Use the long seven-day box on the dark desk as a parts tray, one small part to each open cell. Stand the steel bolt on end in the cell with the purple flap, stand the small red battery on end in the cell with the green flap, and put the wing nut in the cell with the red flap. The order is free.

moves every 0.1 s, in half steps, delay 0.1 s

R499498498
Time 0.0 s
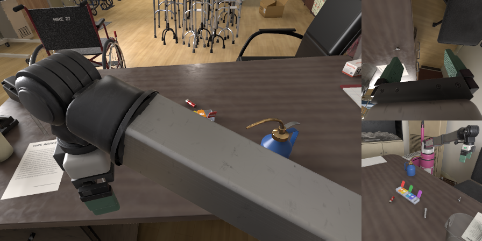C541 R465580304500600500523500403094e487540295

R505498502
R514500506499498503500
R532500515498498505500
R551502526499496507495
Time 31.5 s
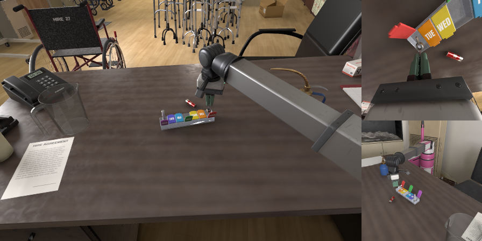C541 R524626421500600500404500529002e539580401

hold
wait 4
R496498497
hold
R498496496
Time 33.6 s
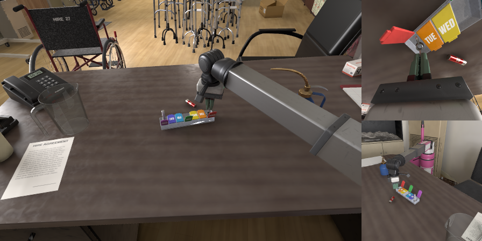C541 R523630421500600500404500529002e539585401

R499506498
R499502498
R499502498
R499502498
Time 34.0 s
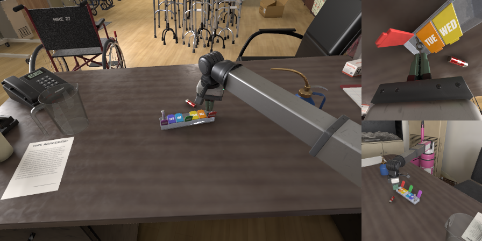C541 R523632421500600500404500529002e539586401

R499502498
R501502497
R501504497
R499496498
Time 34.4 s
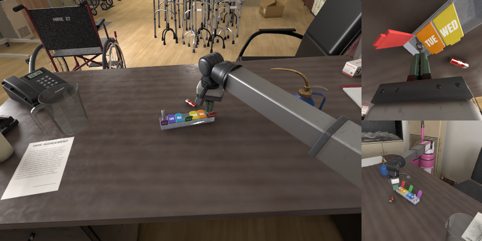C541 R523633421500600500404500530002e539587401

hold
hold
hold
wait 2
R502496499500500500510
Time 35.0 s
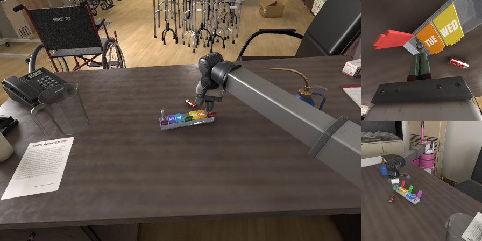C541 R523633421500600501404500529002e539587401

hold
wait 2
R499498498
hold
hold
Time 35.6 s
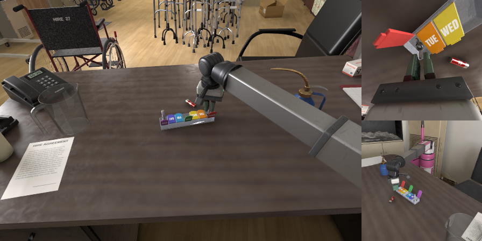C541 R523633421500600500404500529012e539587402

R499492498
R499486498501502502500
R496482502503512501500
R494480505502524499500
R489482510504538498500
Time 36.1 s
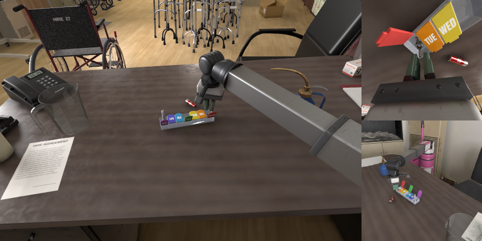C541 R523631422500600501406500533012e539586401

R485486514505550497503
R480492519506558495500
R476496523506562495508
R472498525505564493500
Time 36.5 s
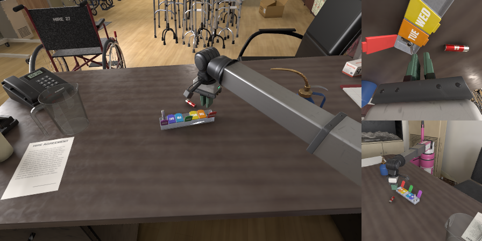C541 R520629425503600504422500563015e534583404

R470496529505564493507
R469496531504564491500
R469496531504566491506
R468498530503566492500
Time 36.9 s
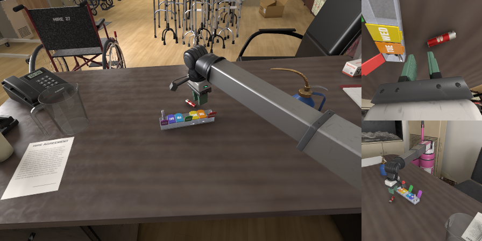C541 R514629431510599504459501591027e525584410

R470498529503564492507
R471498526500564491500
R471500523500566491504
R475502522498566492500
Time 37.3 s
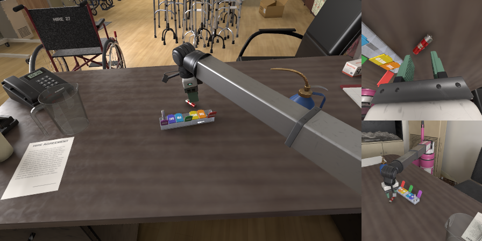C541 R507629438518598498506501600040e515584419

R480504517498564492500
R486504512496556493500
R488504506497548495500
R493502504498534496500
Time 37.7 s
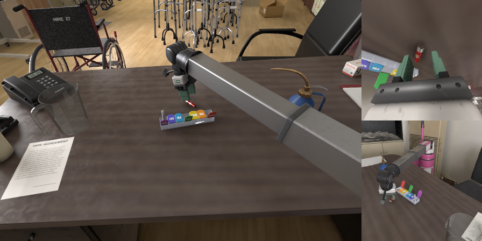C541 R503631442520597488549501587044e509586428

R496500500499522498500
R499498498499510498500
hold
R499496498500500500500
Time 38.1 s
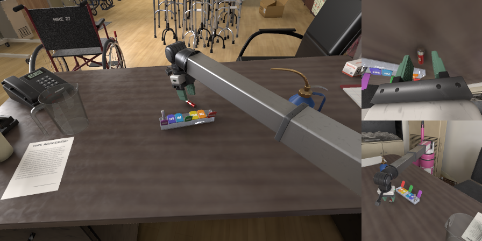C541 R502631442519597483565501576044e508587431

R499496498
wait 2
R499504498500500500496
R501512497500500500488
R501520497
